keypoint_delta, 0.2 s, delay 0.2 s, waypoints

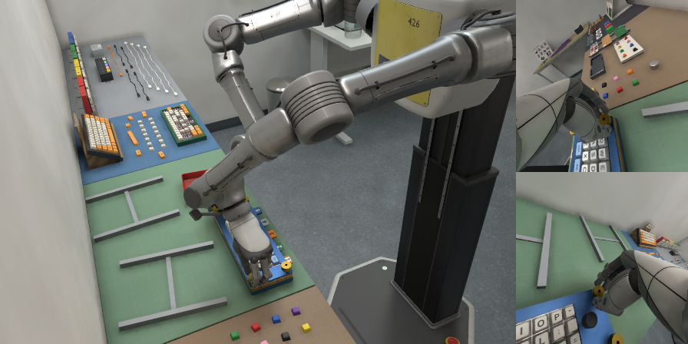R -171 798 993, 0 100 0, -92 0 39, 20, tips 15 31 134, 27 68 136, 7 68 136, -11 46 61. L -66 798 728, 0 100 0, -60 0 80, 21, tips 15 -32 134, 26 -69 136, 7 -69 136, -11 -46 60. Base. Camera 854, -4 57 82, 100 7 0

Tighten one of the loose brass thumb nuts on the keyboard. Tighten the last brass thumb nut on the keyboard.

R500489501507501497493500503t500495500i500506500m500506500r500500502 L501489499495501505503501494t499504500i500496500m500495500r500500501 B500500500
